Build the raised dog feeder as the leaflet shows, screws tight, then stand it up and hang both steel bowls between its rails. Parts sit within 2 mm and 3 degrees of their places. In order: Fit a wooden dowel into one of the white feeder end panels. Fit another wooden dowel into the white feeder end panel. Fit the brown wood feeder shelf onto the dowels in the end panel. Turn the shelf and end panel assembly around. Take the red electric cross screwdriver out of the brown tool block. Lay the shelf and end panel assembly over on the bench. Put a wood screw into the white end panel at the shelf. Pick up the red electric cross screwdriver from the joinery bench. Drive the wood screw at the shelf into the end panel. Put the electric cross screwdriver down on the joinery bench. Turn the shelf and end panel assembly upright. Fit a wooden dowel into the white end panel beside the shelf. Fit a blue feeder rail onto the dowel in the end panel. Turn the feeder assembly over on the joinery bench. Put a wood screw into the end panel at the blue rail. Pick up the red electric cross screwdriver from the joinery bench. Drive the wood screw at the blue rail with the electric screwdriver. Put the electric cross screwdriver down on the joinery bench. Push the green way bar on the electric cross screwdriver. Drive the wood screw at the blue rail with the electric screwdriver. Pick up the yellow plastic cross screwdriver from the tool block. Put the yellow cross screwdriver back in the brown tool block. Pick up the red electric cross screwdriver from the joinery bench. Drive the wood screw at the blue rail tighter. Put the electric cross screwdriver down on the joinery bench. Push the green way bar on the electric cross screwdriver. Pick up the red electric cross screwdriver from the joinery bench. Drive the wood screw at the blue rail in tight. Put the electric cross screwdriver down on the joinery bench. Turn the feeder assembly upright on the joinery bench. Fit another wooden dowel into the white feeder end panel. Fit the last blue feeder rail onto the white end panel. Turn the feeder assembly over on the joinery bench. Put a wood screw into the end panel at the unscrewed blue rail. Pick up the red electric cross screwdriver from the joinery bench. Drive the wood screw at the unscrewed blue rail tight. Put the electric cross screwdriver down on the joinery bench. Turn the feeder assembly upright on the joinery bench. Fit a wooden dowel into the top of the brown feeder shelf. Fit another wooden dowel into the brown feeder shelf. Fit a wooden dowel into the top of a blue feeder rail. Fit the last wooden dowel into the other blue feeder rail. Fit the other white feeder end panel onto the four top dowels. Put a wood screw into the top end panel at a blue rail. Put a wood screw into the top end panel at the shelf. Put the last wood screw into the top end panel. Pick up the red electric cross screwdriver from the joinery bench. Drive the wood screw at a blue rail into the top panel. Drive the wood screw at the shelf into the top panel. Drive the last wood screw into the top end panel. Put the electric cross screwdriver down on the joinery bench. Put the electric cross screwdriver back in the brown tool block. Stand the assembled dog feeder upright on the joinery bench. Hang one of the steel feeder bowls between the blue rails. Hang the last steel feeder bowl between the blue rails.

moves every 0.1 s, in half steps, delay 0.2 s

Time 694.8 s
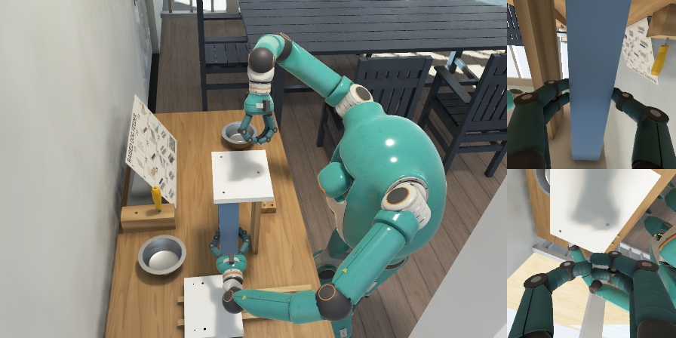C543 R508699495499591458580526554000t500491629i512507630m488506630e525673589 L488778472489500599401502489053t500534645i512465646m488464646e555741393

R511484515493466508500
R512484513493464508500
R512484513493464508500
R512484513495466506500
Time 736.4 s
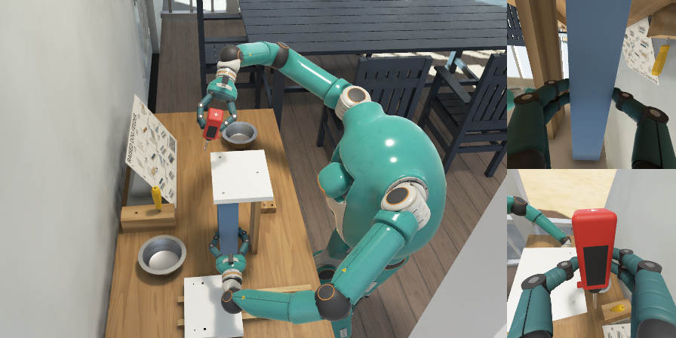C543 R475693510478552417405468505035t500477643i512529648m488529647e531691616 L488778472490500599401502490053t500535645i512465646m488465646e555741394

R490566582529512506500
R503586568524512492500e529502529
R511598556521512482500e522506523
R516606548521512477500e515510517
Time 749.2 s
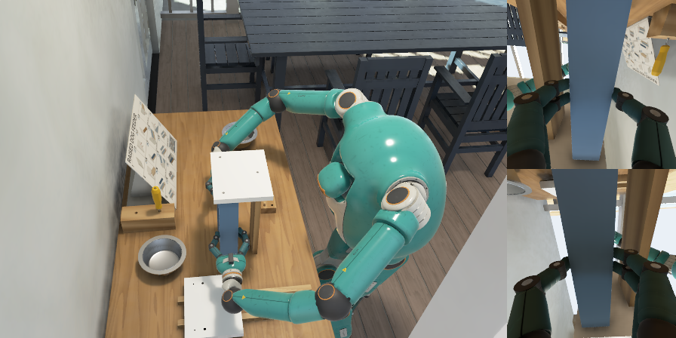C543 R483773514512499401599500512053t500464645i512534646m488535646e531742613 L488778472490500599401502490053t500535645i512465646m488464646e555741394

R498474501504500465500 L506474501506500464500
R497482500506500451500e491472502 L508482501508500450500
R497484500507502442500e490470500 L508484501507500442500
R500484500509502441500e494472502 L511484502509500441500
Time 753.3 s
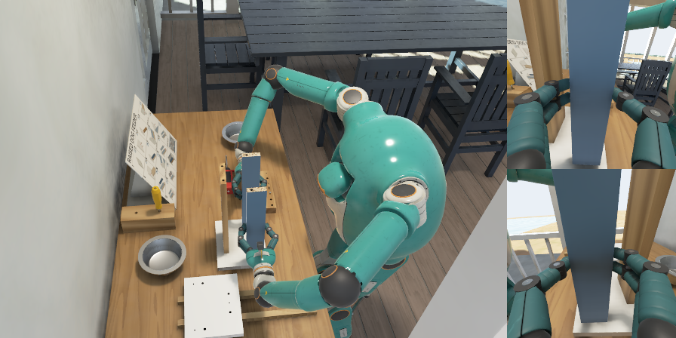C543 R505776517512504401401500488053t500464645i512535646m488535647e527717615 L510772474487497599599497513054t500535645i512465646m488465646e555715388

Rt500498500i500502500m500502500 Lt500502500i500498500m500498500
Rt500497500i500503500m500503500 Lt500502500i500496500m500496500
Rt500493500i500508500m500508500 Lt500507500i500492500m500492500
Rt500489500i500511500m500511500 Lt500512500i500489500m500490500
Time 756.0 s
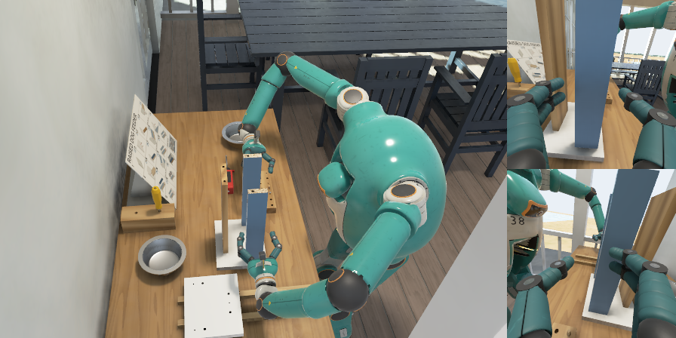C543 R517759539527498404407473475044t500469646i512529647m488530647e542704630 L511772466486497599599497514080t500549645i512452647m488453646e558715385

R509418590519472543500t500506498i500496499m500495499
R503420592523470545500t500518493i500486496m500486495
R500426592525470544500t500503499i500498500m500497499
R500436584526472543500t500513496i500490497m500489497
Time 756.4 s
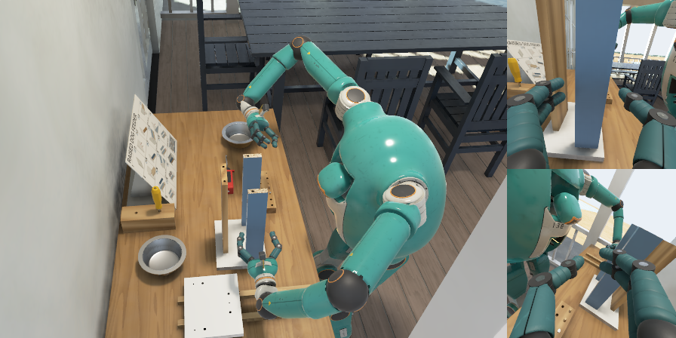C543 R522745555542514410423452457020t500481646i512519646m488519647e553695635 L511772466486497599599497514080t500549645i512452647m488453646e558715385

R500466567528472541500t500494503i500503502m500503502
R501498549528470541500
R502528530530468540500
R503546518530470538500i500502501
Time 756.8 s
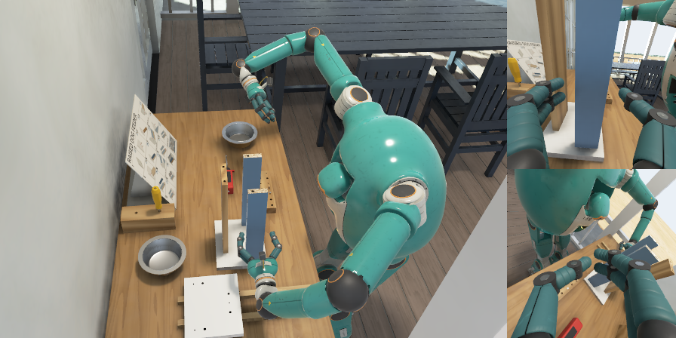C543 R522733573549545425453442434002t500492642i512511644m488510644e563689639 L511772466486497599599497514080t500549645i512452647m488453646e558715385

R502556513530470538500
R501562512530470540500
R497576502528472539500
R491592494527474537500e484496492
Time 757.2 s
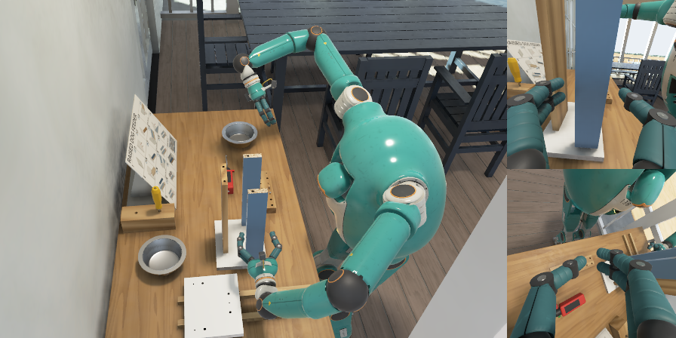C543 R523743578546573449486449415014t500484645i512516647m488515646e563688638 L511772466486497599599497514080t500549645i512452647m488453646e558715385

R485608486526476535500e469498485
R481616481524476537500e457502482
R480622480524476537500
R480614480523478535500
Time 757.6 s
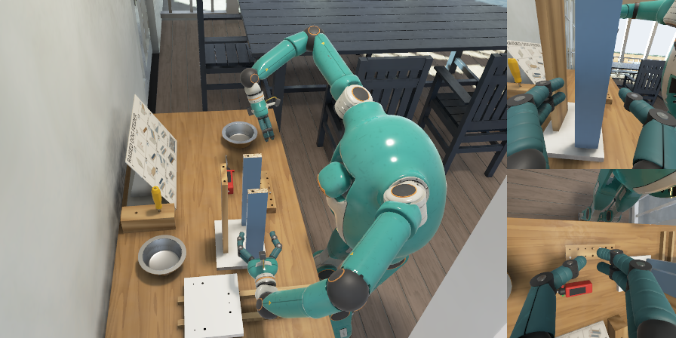C543 R520766578528593477520471406014t500484645i512516647m488515646e557688635 L511772466486497599599497514080t500549645i512452647m488453646e558715386

R483602483520480530500
R486582488516484525500
R491556492511490519500
R496534495507494512500
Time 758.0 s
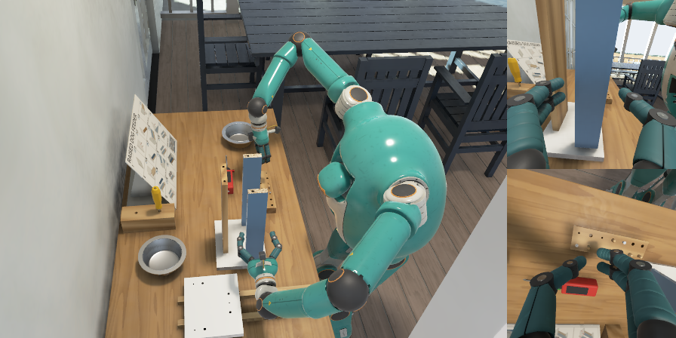C543 R516788574510599494538491408014t500484645i512516647m488515646e547691631 L511772466486497599599497514080t500549645i512452647m488453646e558715386

R498516497
R499506498501498502500
hold
hold
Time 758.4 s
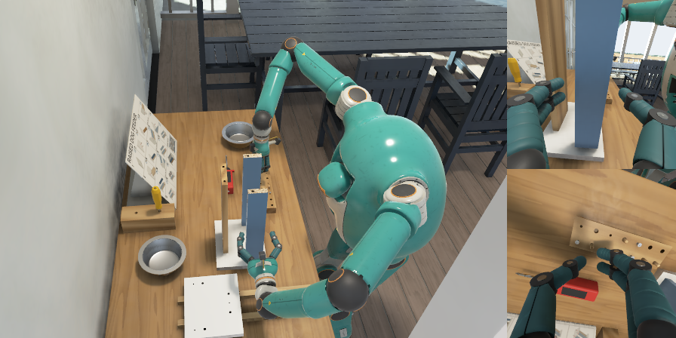C543 R515796573500600500543500410014t500484645i512516647m488515646e542694628 L511772466486497599599497514080t500549645i512452647m488453646e558714386

hold
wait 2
R500508500e494498495
R500516500
R500528500
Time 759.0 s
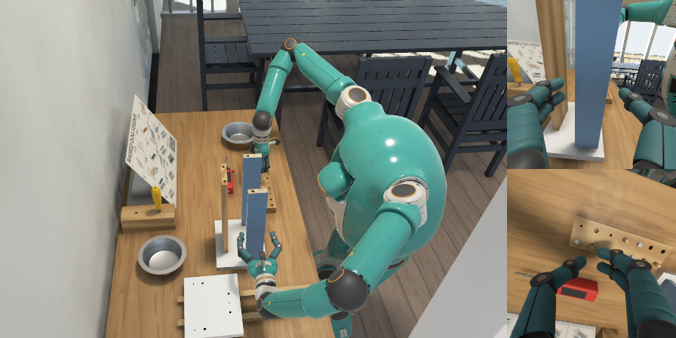C543 R514797573500600500544500410014t500484645i512516647m488515646e541694627 L511772466486497599599497514080t500549645i512452647m488453646e558715385

R500534500
R502532499
R502526499
R500516500
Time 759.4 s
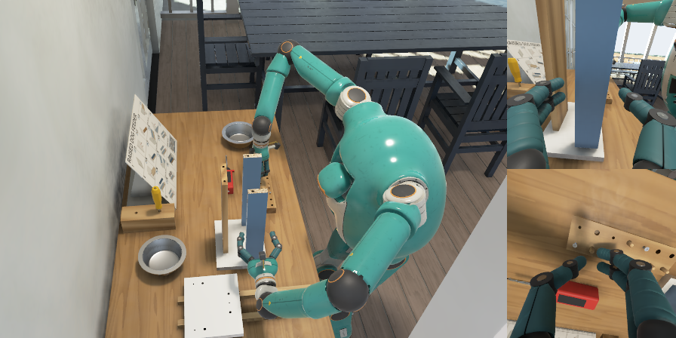C543 R514803573500600500544500410014t500484645i512516647m488515646e539696626 L511772466486497599599497514080t500549645i512452647m488453646e558715385

hold
R500502500
hold
hold
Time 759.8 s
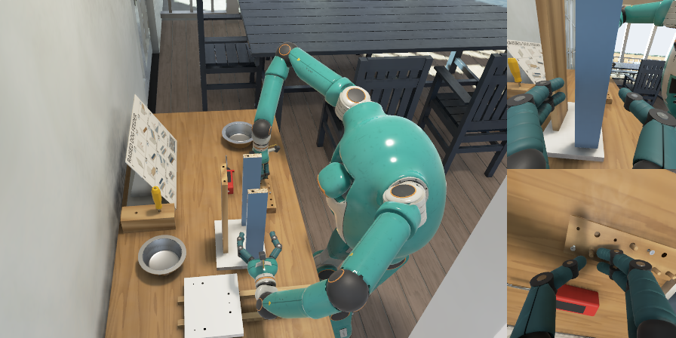C543 R514806573500600500544500410014t500484645i512516647m488515646e538698625 L511772466486497599599497514080t500549645i512452647m488453646e558715385

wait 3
R499502498
R499506498
R499508498
R500506500
R500506500
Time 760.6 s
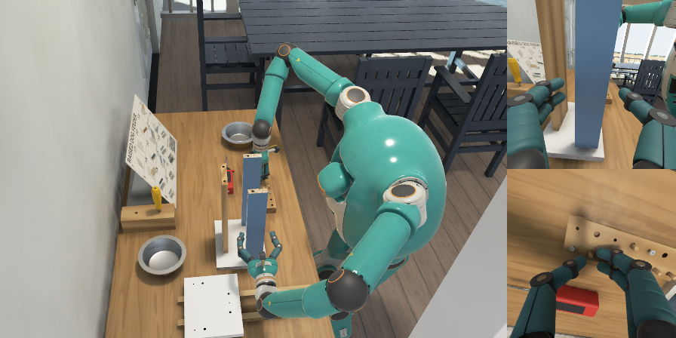C543 R514806573500600500544500410014t500484645i512516647m488515646e537699625 L511772466486497599599497514080t500549645i512452647m488453646e558715385

R500506500
hold
hold
hold
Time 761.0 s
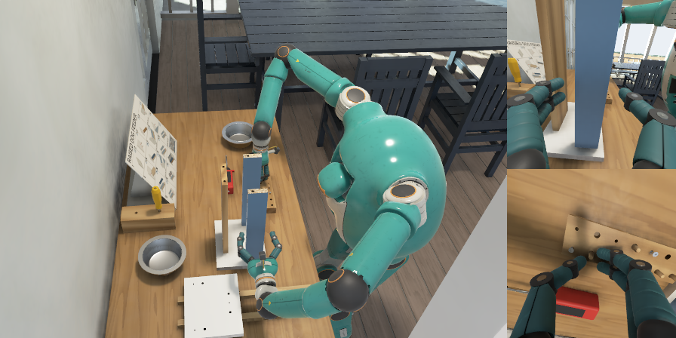C543 R514808573500600500544500410014t500484645i512516647m488515646e536700624 L511772466486497599599497514080t500549645i512452647m488453646e558715385

Rt500504500i500495500m500496500
hold
Rt500504500i500495500m500496500
Rt500504500i500494499m500496500
Rt500504501i500495500m500496501
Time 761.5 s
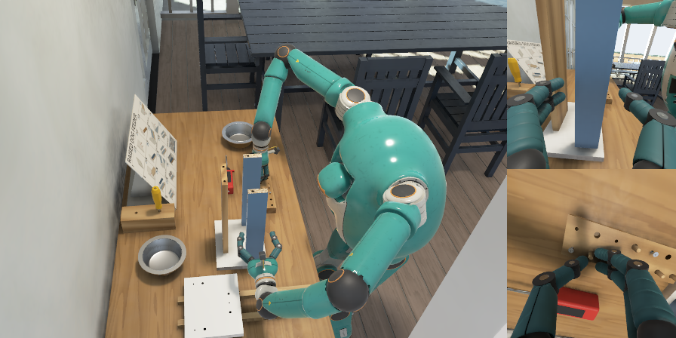C543 R514808572500600500544500410008t500487645i512512647m488512646e536700624 L511772466486497599599497514080t500549645i512452647m488453646e558715385

Rt500504500i500495500m500496500
Rt500499500i500501500m500495500
Rt500502499i500498499m500499499
hold
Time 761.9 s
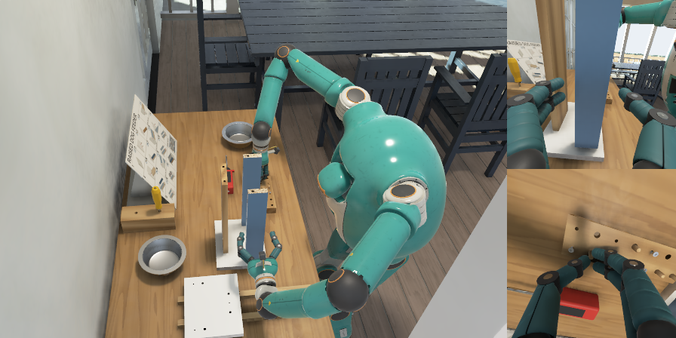C543 R514808572500600500544500410001t500490646i512509647m488508647e536700624 L511772466486497599599497514080t500549645i512452647m488453646e558715385

hold
hold
R500496500
R500492500
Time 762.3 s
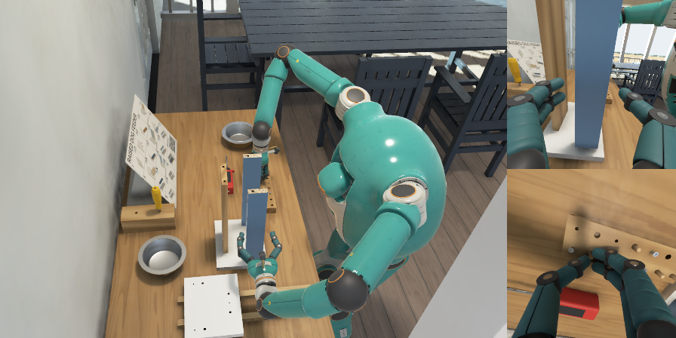C543 R514808573500600500544500410001t500490646i512509647m488507646e536700624 L511772466486497599599497514080t500549645i512452647m488453646e558715385

R500486500
R502482499
R502482499
R500484500
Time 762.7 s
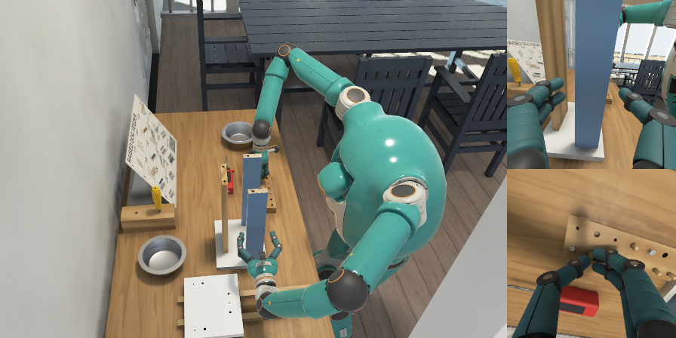C543 R514806573500600500544500410001t500490646i512509647m488508646e537699625 L511772466486497599599497514080t500549645i512452647m488453646e558715385

R498486501
R500490500
R500496500e499492496
hold
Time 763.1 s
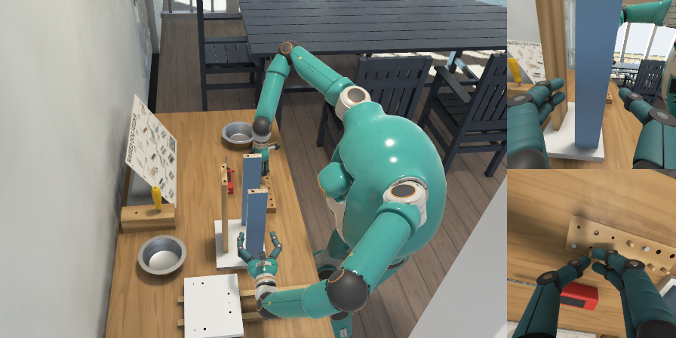C543 R514802573500600500544500410001t500490646i512509647m488508646e539697626 L511772466486497599599497514080t500549645i512452647m488453646e558715385

hold
hold
hold
R500494500
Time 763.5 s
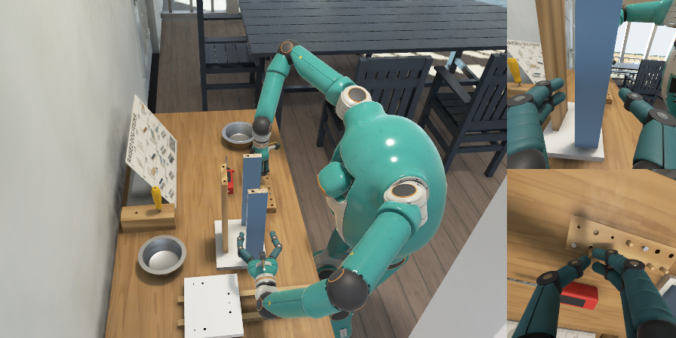C543 R514802573500600500544500410001t500490646i512509647m488508646e539696625 L511772466486497599599497514080t500549645i512452647m488453646e558715386

R500488500
R499474498
R496458495500498500500
R491442487500494500500
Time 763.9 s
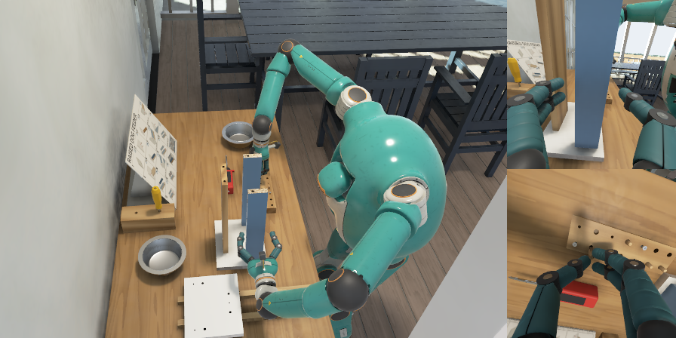C543 R514799572500600500544500410001t500490646i512509647m488508646e540695626 L511772466486497599599497514080t500549645i512452647m488453646e558715386

R481432477500490500500
R471426464500486500500
R462420456500482500500e484466472
R459418451502478499500e478466467
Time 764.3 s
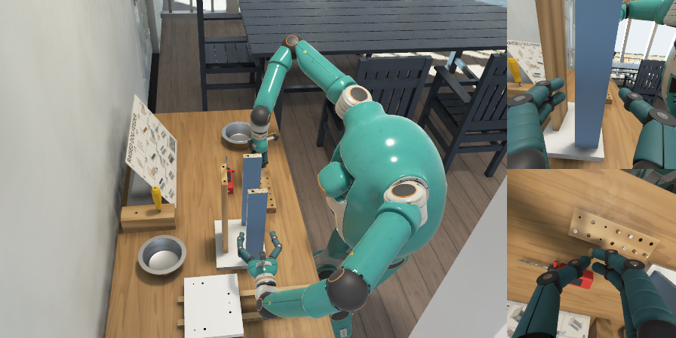C543 R512787569500600500549500413001t500490646i512509647m488508646e542691626 L511772466486497599599497514080t500549645i512452647m488453646e558714386

R459418451502478499500e478466464
R461418450500478500500
R463414450498476501500
R471416450500474500500
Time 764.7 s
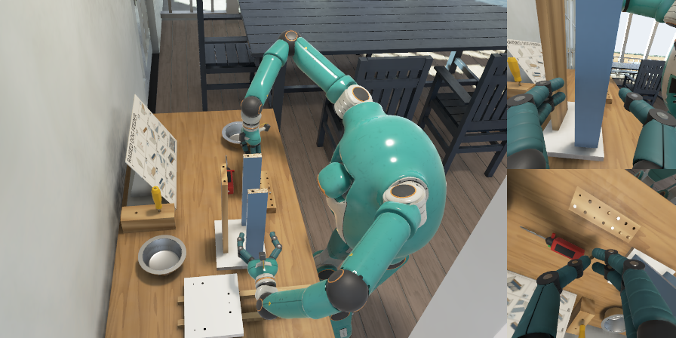C543 R502767557500600500563500423001t500490646i512509647m488508646e537682618 L511772465486497599599497514080t500549645i512452647m488453646e558714385

R475414449500474500500
R478412447500472500500
R481412447500470500500e487466455
R484412447500468500500e489464451
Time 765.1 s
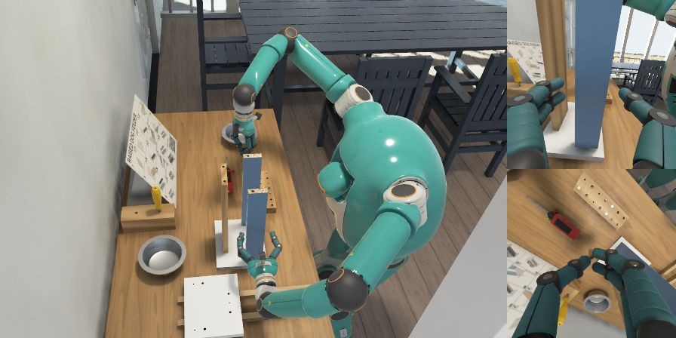C543 R497750547500600500576500435001t500490646i512509647m488508646e534678612 L511772466486497599599497514080t500549645i512452647m488453646e558715386

R484412447500468500500
R482410449500470500500
R481416447502470499500
R480416443500470500500
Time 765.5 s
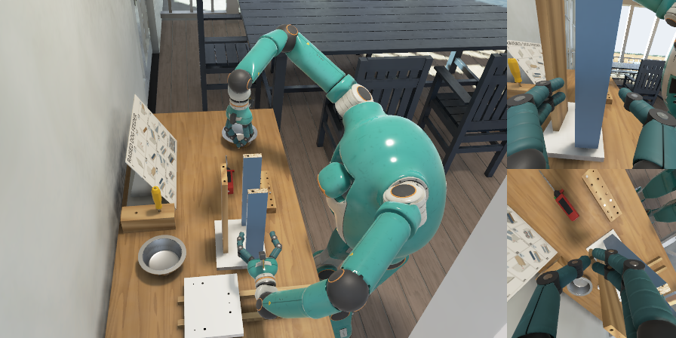C543 R493731536500600500589500454001t500490646i512509647m488508646e532671602 L511772466486497599599497514080t500549645i512452647m488453646e558714385

R482424439500472500500 L500500500
R481446427500476500500
R479466414500478500500
R476482403500482500500
